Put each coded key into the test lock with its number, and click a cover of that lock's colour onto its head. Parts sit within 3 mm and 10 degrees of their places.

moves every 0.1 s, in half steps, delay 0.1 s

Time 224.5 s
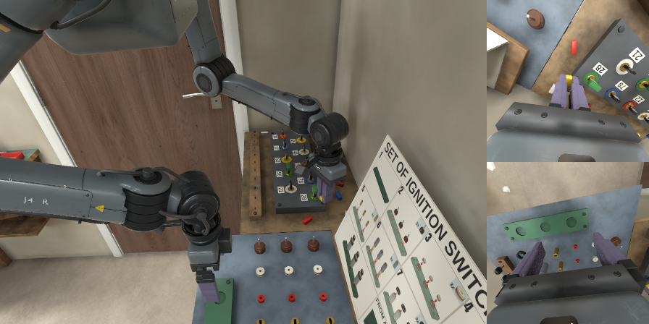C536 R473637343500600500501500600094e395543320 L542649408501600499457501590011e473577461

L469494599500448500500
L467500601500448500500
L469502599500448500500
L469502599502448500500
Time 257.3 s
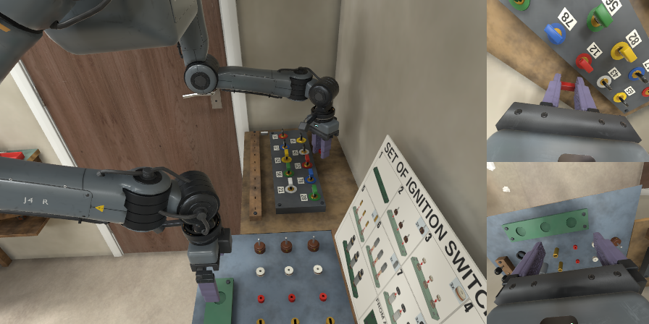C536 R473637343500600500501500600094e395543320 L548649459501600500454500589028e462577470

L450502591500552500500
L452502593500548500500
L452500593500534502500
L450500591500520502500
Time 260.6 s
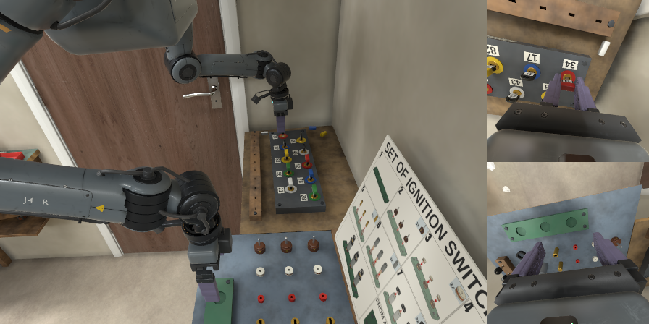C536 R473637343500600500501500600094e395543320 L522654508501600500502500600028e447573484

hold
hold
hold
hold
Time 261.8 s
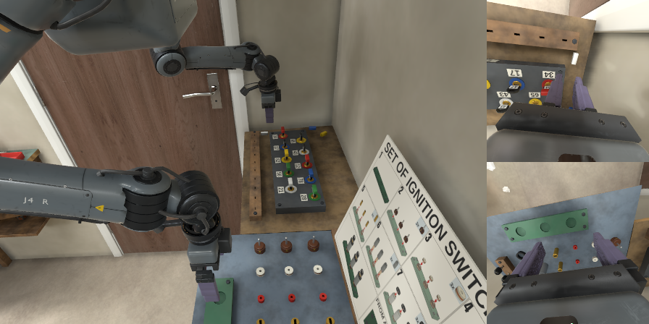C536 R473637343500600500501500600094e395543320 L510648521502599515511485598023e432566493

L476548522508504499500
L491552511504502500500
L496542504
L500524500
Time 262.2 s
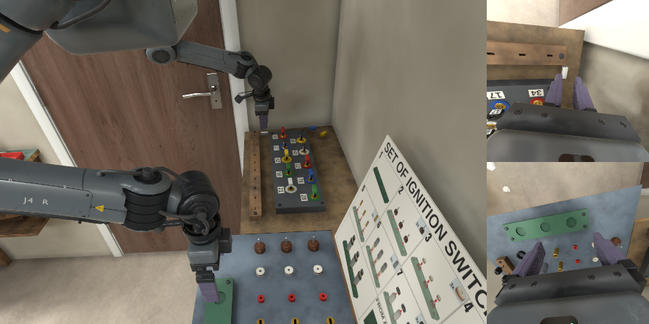C536 R473637343500600500501500600094e395543320 L506657524502598519513481597023e429562499

hold
hold
hold
L500516500
L500532500
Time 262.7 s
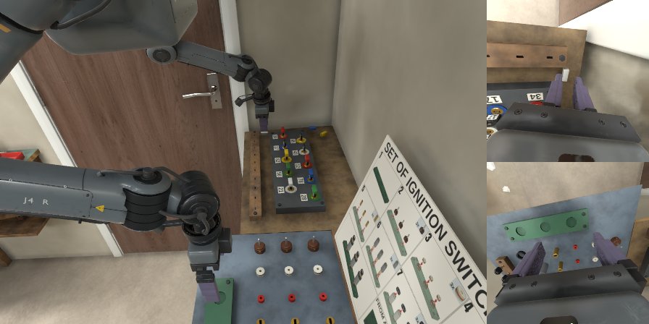C536 R473637343500600500501500600094e395543320 L506659524502598519513481597023e430562500

L500534500
L500528500
L500516500
hold
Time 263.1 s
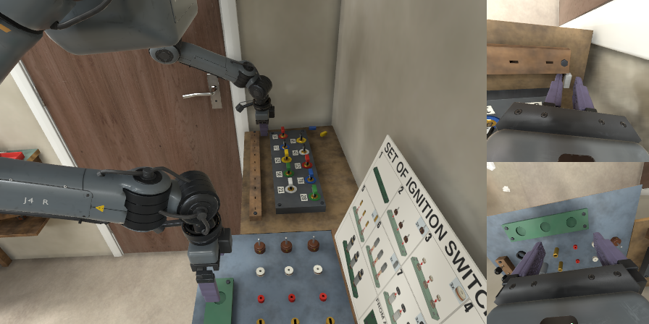C536 R473637343500600500501500600094e395543320 L506666524502598519513481597023e433563501

hold
L500500500500500500477
hold
hold
hold
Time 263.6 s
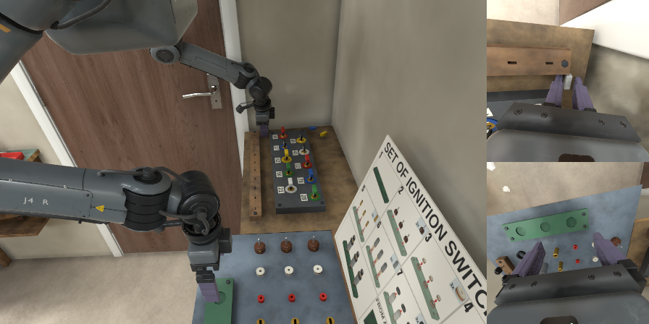C536 R473637343500600500501500600094e395543320 L506667524502598519513481597015e433563501

hold
hold
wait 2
L500466498
L501432494500498498500
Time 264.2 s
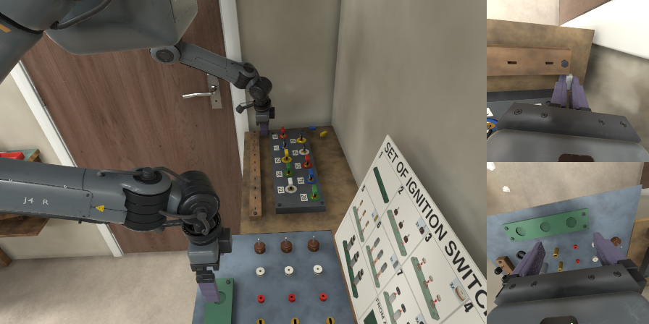C536 R473637343500600500501500600094e395543320 L506666524502598519513481597011e433563501

L513422483498484500500
L523428466496466500500
L534454449494452501500
L537486441492444501500
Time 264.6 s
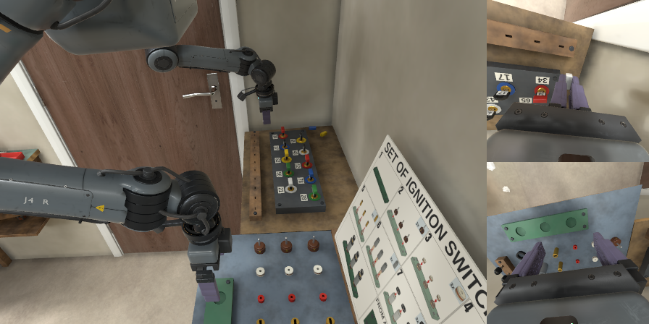C536 R473637343500600500501500600094e395543320 L510650519500599517495483598011e430566492

L543498438494440501500
L543498440494440499500
L541500440494442497500
L539500440496442496500
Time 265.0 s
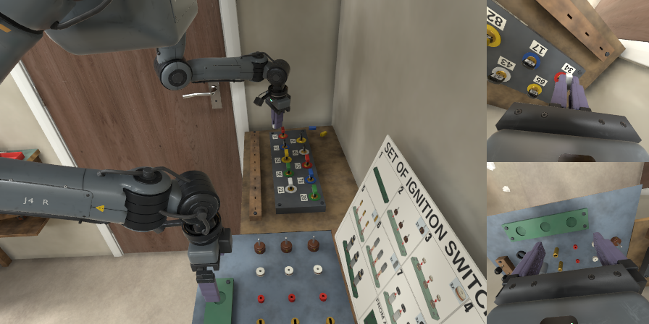C536 R473637343500600500501500600094e395543319 L519649505495599510452489587011e441574474

L539500444496442496500
L539500446495442494500
L542500448495442494500
L540500450495442494500
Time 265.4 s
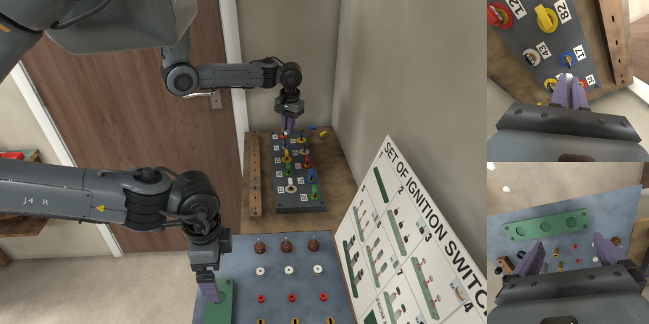C536 R473637343500600500501500600094e395543319 L529649491495600503415494552011e448576465

L542500450497442492500
L540502450497444492500
L532508457499452494500
L527512467500460496500
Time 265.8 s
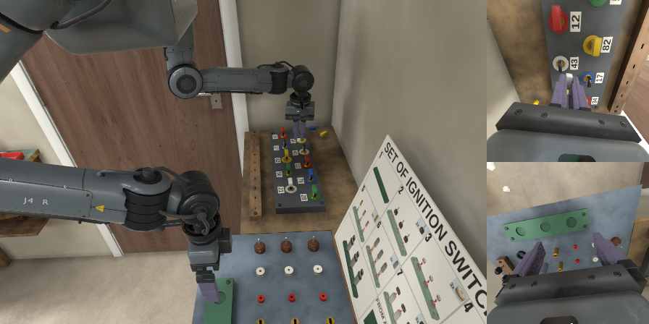C536 R473637343500600500501500600094e395543319 L537649482499600500401499517011e451577462

L515508483500478498500
L505502493500494498500
hold
hold
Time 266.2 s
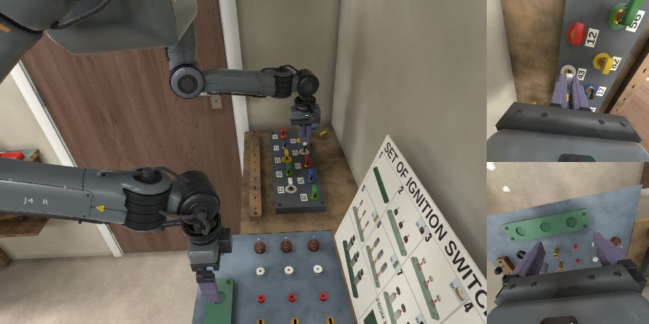C536 R473637343500600500501500600094e395543320 L540651479500600500400500503011e452577462

hold
L498510500
L498518500
L500520500
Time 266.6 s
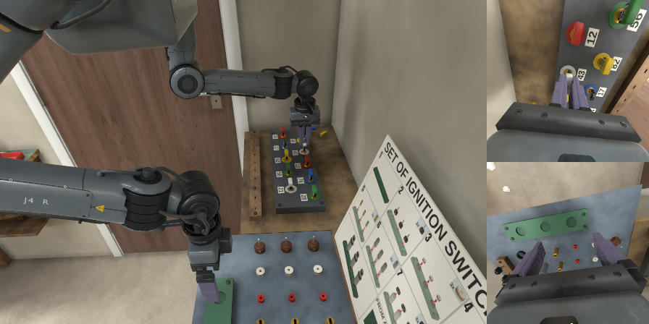C536 R473637343500600500501500600094e395543320 L539652479500600500400500503011e452577462

L502518500
L500516500
L498518500
L498518498
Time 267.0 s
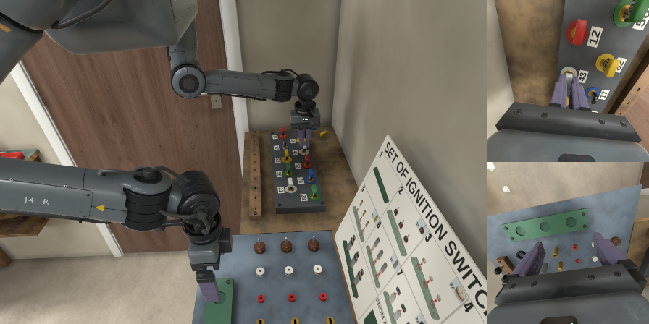C536 R473637343500600500501500600094e395543320 L540655479501600500400501503011e453577463

L496516498
L496500498
L496486498
L498484500
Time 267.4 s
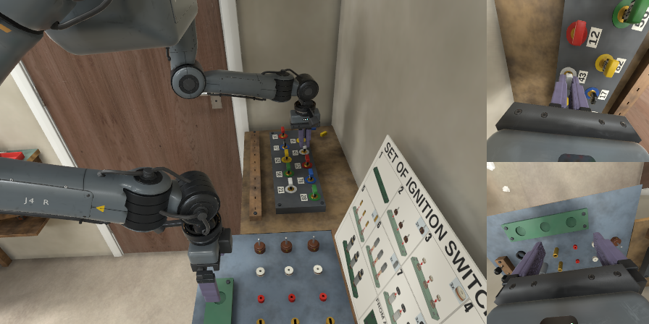C536 R473638343500600500501500600094e395543320 L540654479500600500400500503011e453577462

hold
hold
L502498500
hold
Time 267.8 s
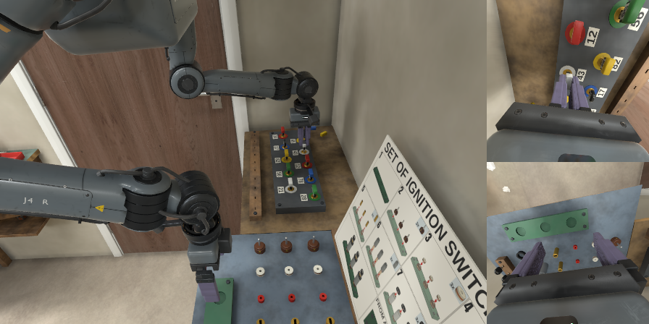C536 R473637343500600500501500600094e395543320 L539653479500600500400500503011e453577462

hold
L502508500
L502516500500498500511
hold
L502502500
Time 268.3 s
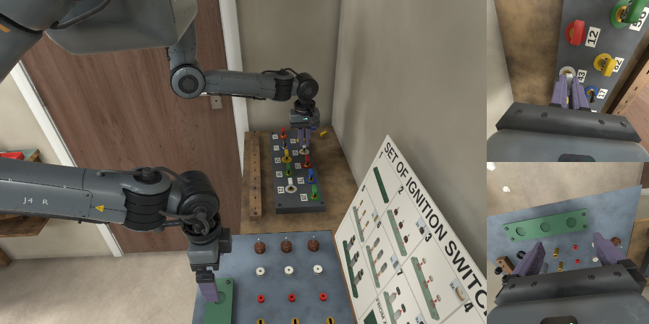C536 R473637343500600500501500600094e395543320 L539655479499600500400499502011e453577462

hold
hold
hold
L500496500500502500500
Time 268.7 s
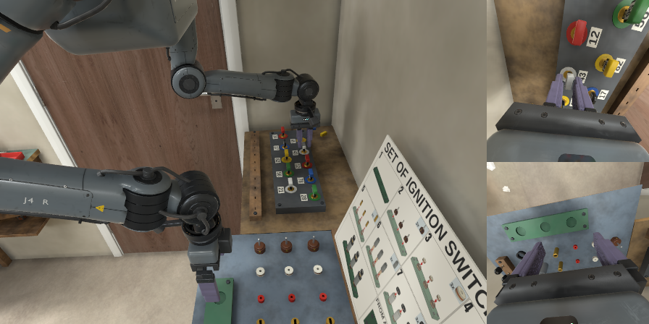C536 R473637343500600500501500600094e395543320 L540655479500600500400500502022e453577462

L500472504500506500500
L503450510500512500500
L506462522504528500500
L511488535506544499500
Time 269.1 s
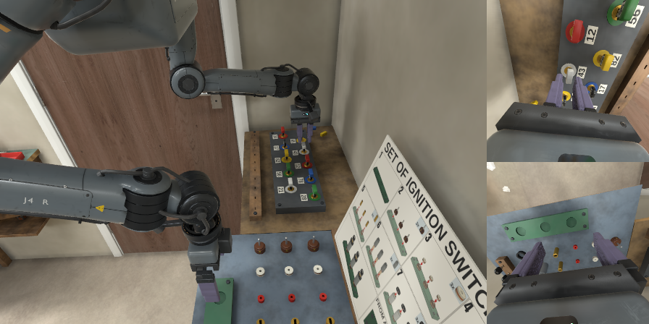C536 R473637343500600500501500600094e395543320 L540649480500600500400500507022e453577462

L512498543506552497500
L514500543506554497500
L514500543508554497500
L518500545506552495500e513498537
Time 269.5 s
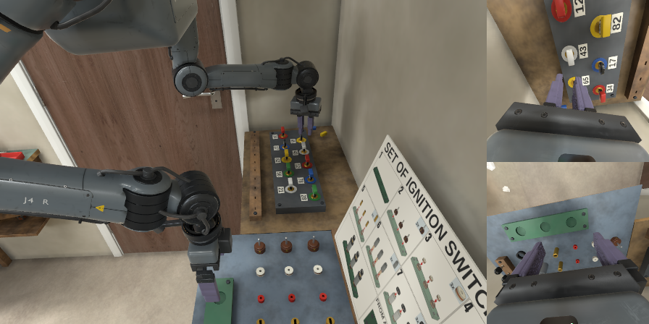C536 R473637343500600500501500600094e395543320 L542647488502600504410500544022e454577467

L531500554504548496500e531498537
L550500562504542496500e550498540
L564500565504532498500e564494541
L568504564502520498500e572490542
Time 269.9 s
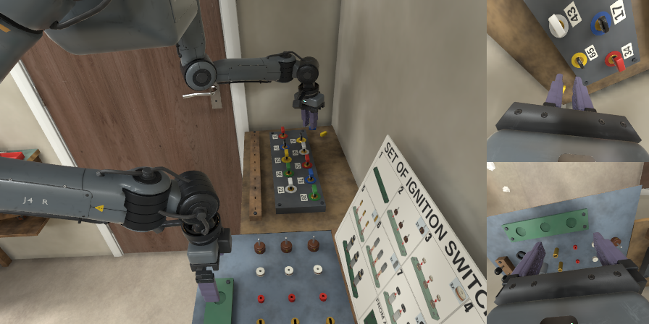C536 R473638343500600500501500600094e395543320 L550647500508599507432500574022e461576476

L565524555500514498500
L552546546502510498500
L531556527502506498500
L509552511
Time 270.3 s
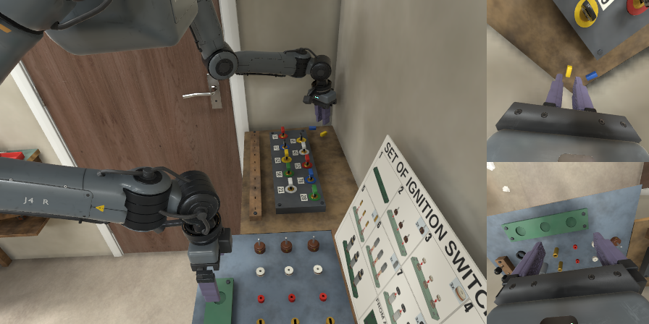C536 R473637343500600500501500600094e395543320 L564653513510599507443500582022e477573486

L500532502
hold
hold
hold
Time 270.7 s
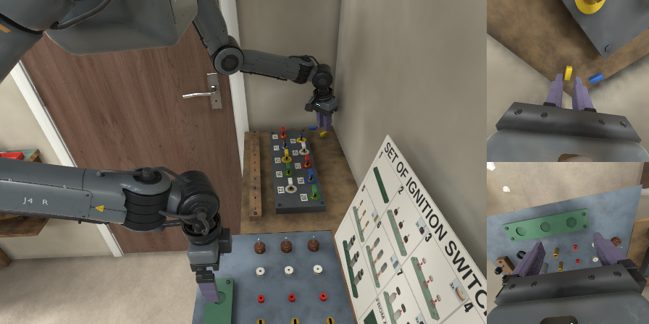C536 R473637343500600500501500600094e395543320 L565660514510599507443500582022e480572489

hold
hold
L500516500
L500532500
L500534500
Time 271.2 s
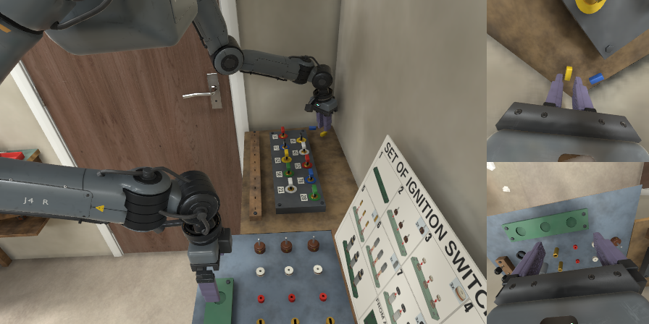C536 R473637343500600500501500600094e395543320 L565661514510599507443500582022e480571489

L500528500
L500516500
hold
hold
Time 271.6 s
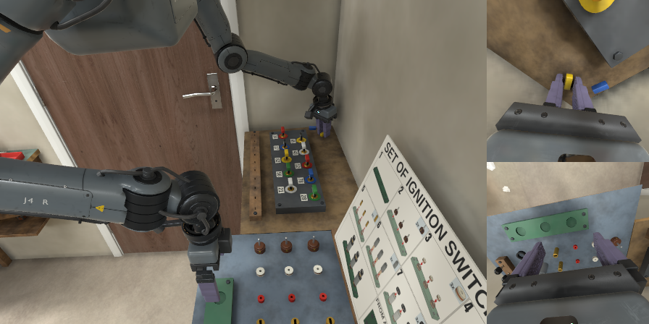C536 R473637343500600500501500600094e395543320 L565667514510599507443500582022e483571489

L500500500500500500478
hold
L500500500
hold
hold
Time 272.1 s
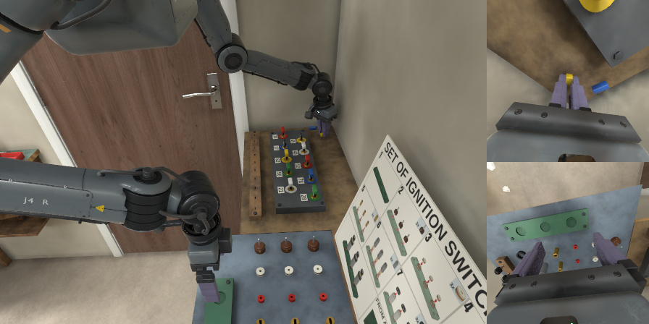C536 R473637343500600500501500600094e395543320 L565667514510599507443500582011e483571489

hold
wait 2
L500468500
L498436498500498500500
L487424491500486500500
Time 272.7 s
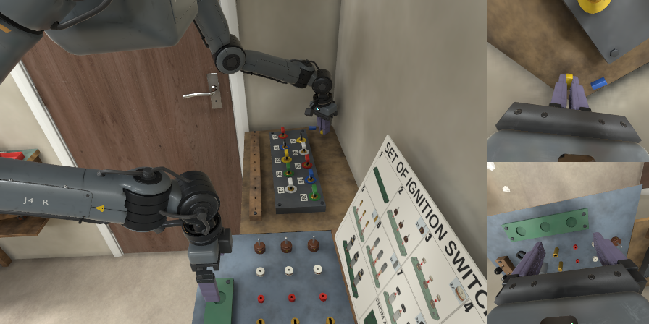C536 R473637343500600500501500600094e395543320 L565662514511599507443500582011e482571489

L472426482500470502500
L458454474500456502500
L449482468500446500500
L447498467500442500500
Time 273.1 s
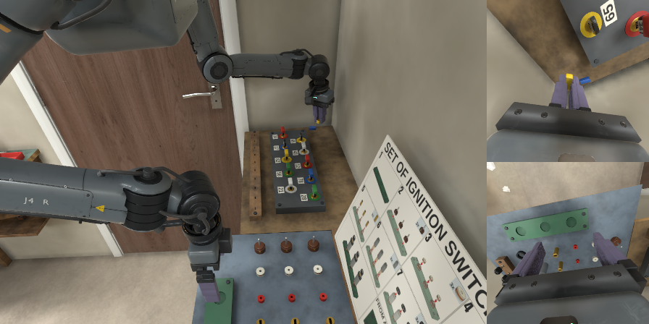C536 R473637343500600500501500600094e395543320 L558649510508599509424500565011e471575482

L447500467500442500500
L449500466500444500500
L449504466500444500500
L455510470500452500500
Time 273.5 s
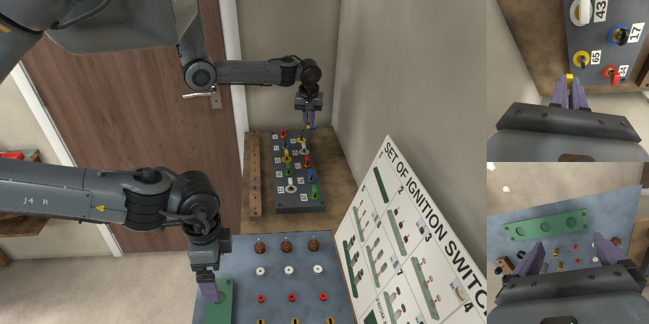C536 R473637343500600500501500600094e395543320 L546649502504599512403501526011e460577475

L464514477500462500500
L481508490500480502500
L496502496
L502500502500500500500
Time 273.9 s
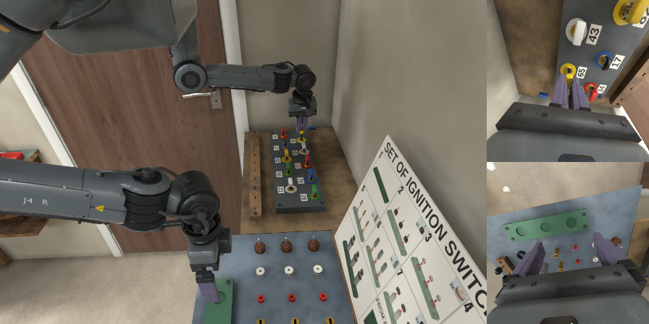C536 R473637343500600500501500600094e395543320 L540651498500599512400500503011e453577472

hold
hold
hold
L500508500
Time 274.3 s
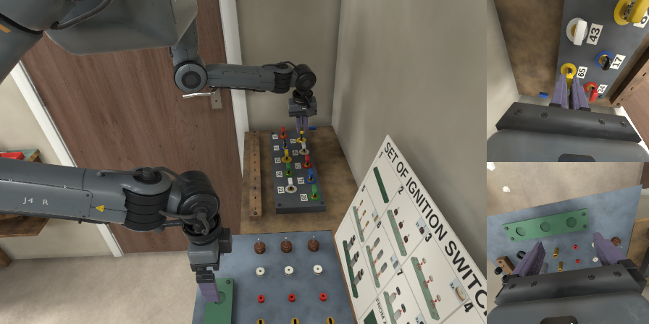C536 R473637343500600500501500600094e395543320 L540651498501599512400500503011e454577472

L498516498
L500518500
L502518500
L502518500
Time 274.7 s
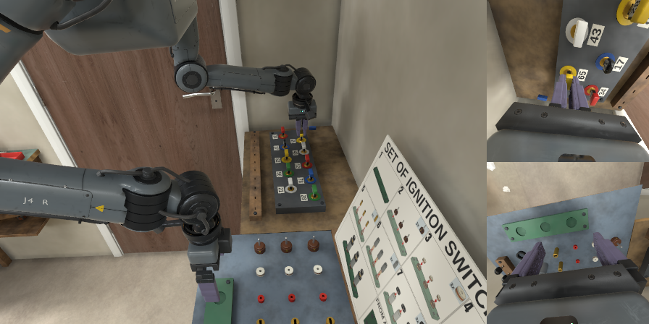C536 R473637343500600500501500600094e395543320 L540655498501599512400500503011e454577472

L498520500
hold
L498516498
L498502498
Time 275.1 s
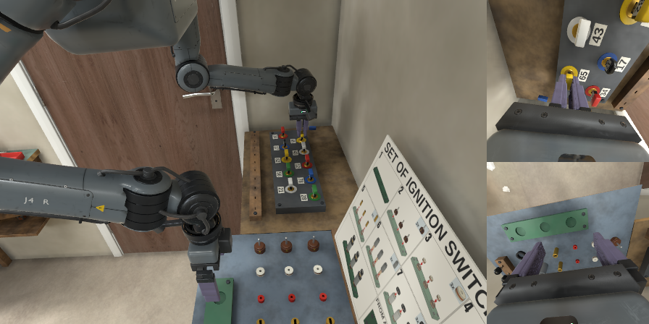C536 R473638343500600500501500600094e395543320 L540655499500599512400500503011e455577472

L498486498
L498484498
hold
hold
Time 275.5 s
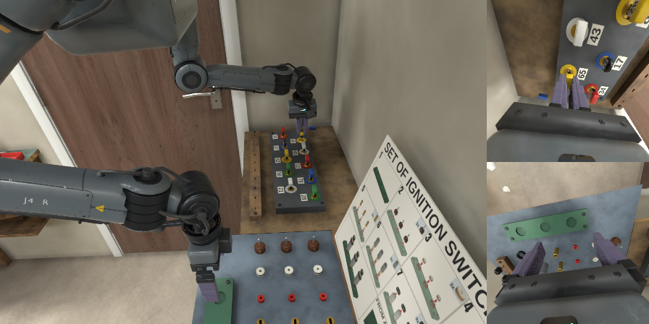C536 R473637343500600500501500600094e395543320 L540653498501599512400500503011e454577472

hold
hold
L502508500
L502514500500498500511
L500510500
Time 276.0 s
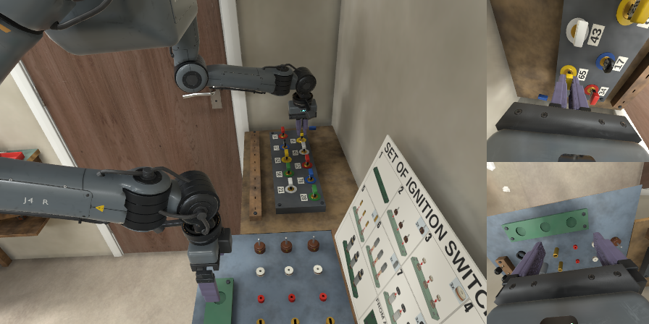C536 R473637343500600500501500600094e395543320 L540654498500599512400500503011e454577472

hold
hold
hold
hold
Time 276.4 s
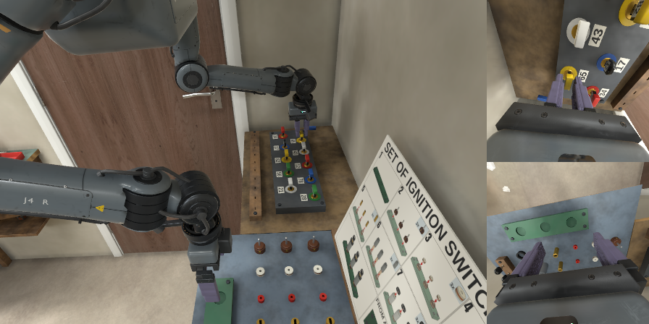C536 R473637343500600500501500600094e395543320 L540655498500599512400500502022e454577472

L500496502
L505472508500502500500
L512450521502504500518
L528462550506510499500
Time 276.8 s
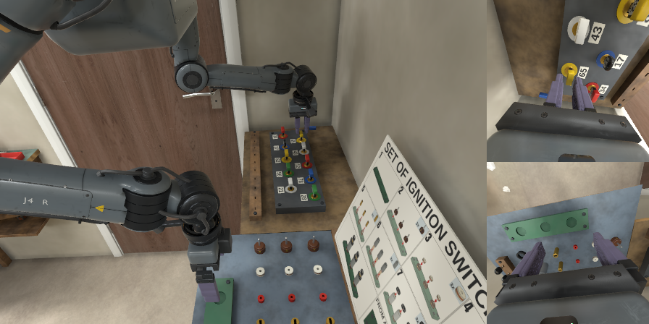C536 R473637343500600500501500600094e395543320 L541651499501599513400500503029e454577472

L545486576510516499500
L552498588512516499500
L552502584512516499500e549488554
L540524567508514499500e544486548
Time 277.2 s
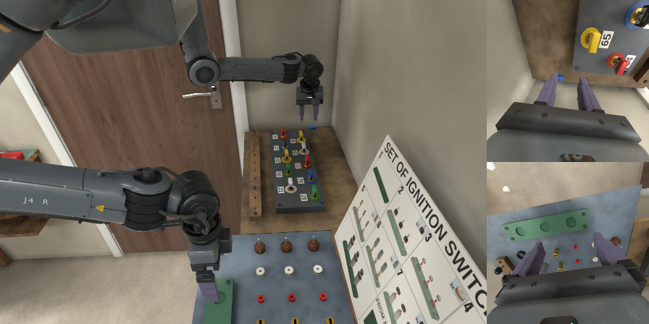C536 R473637343500600500501500600094e395543320 L550648516503598520401500514040e462576480

L526544548506508499500
L512554523504504498500
L504550504
L500530498
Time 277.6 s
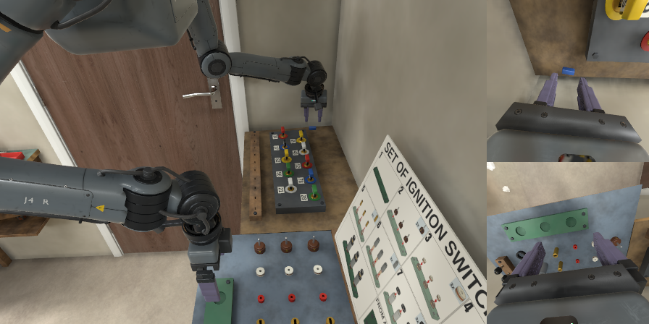C536 R473637343500600500501500600094e395543320 L556657525505597524402500520040e471573488

L500508500500500500500
hold
hold
L500516498
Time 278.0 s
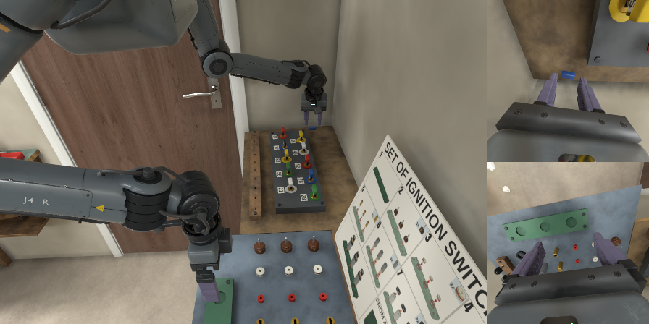C536 R473637343500600500501500600094e395543320 L556659525505597524402500520040e472573488

L500532498
L500534500
L500528500
L500516500
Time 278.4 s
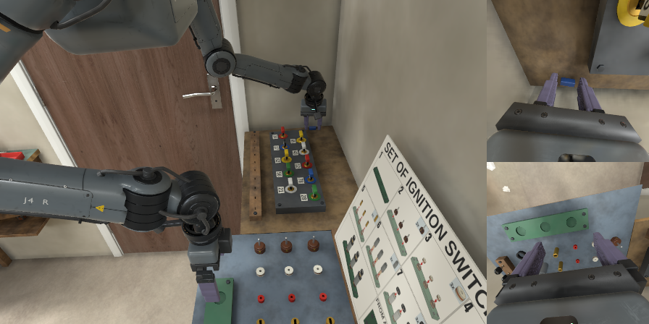C536 R473637343500600500501500600094e395543320 L556666525505597524402500520040e475573488

L500506500
hold
L498500500500500500460
hold
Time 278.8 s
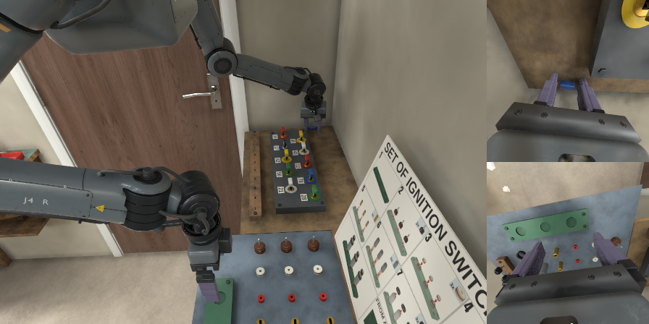C536 R473637343500600500501500600094e395543320 L556667525505597524402500520040e476573488

hold
hold
hold
hold
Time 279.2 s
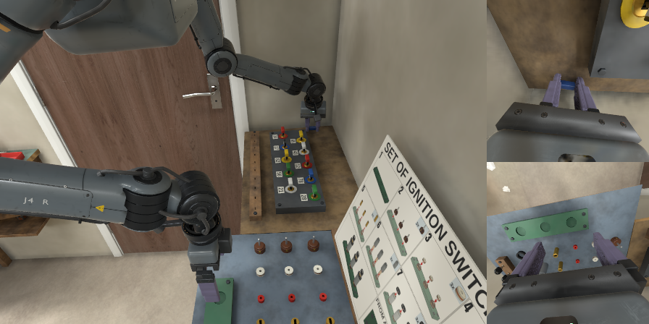C536 R473637343500600500501500600094e395543320 L555667525505597524402500520029e476573488

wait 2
L500466500
L500432498500502500500
L491420491500510500500
L480424480500522500500
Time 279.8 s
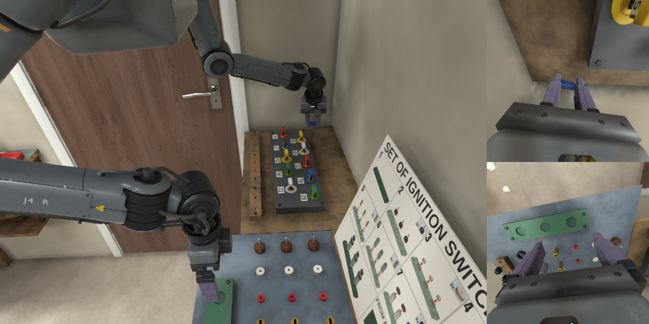C536 R473637343500600500501500600094e395543320 L555659525505597524402500520028e472573488

L465454465500540500500
L454486452500554502500
L447500446500558502500e426494500
L449502446500560500500
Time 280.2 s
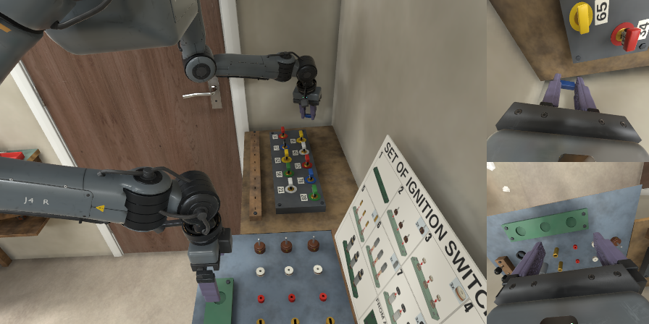C536 R473637343500600500501500600094e395543320 L548649517511597522412500547028e457574485

L449502448498560500500
L449502446498560500500
L451500446500558500500
L449500448500558500500
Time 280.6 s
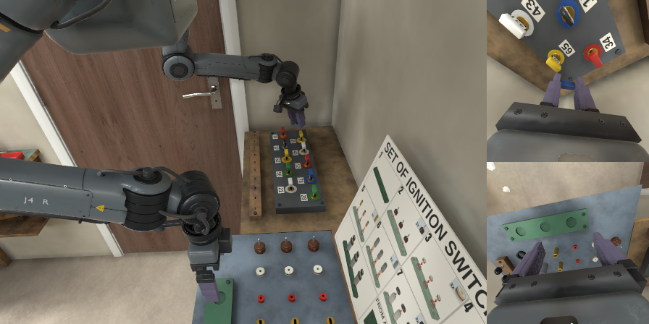C536 R473637343500600500501500600094e395543320 L537649505520597514442500582028e441571487

L449502448498560500500
L451502448498558500500
L460508455500548500500
L467514465500538500500
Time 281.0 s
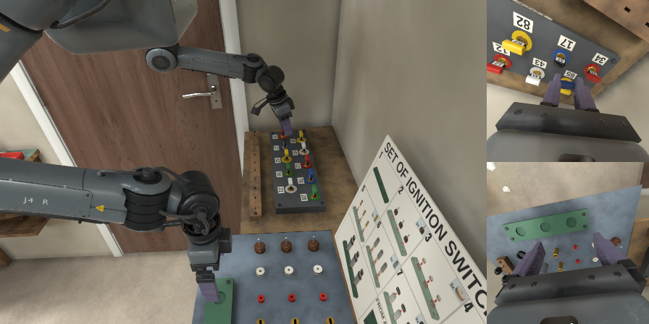C536 R473637343500600500501500600094e395543320 L526649493524597504484500599028e430565493

L482510479498522500500
hold
hold
hold
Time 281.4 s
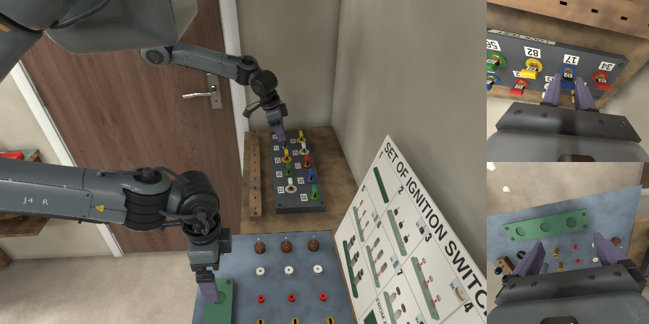C536 R473637343500600500501500600094e395543320 L521651488524597499502500600028e428562497

hold
L500508502
L500516502
L500520500
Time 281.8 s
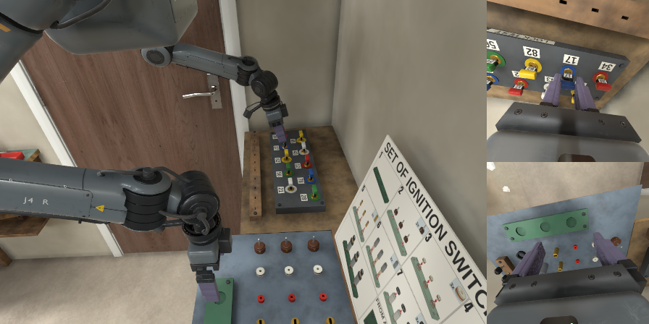C536 R473637343500600500501500600094e395543320 L521652489524597499502501600028e428562497

L500520500502500500500
L500518500
L498520500
hold
